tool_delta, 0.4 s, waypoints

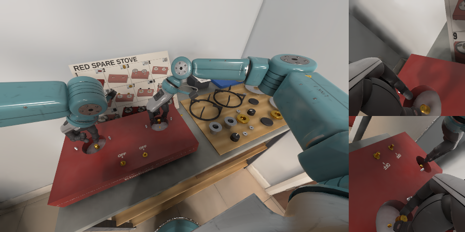R -64 359 322, 0 100 0, -92 0 -40, 3, tips 15 34 124, 16 58 125, 7 45 63. L -294 350 223, 0 100 0, 100 0 -1, 9, tips 15 -30 124, 15 -63 126, 6 -44 74. Base. Head -23 46. Camera 1273, 0 72 70, 100 0 0

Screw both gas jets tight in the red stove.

R500500524500500500497t501507498i501494498m500500500 L500500533500500500501t500501500i500500500m500500500 B500500500 E501500
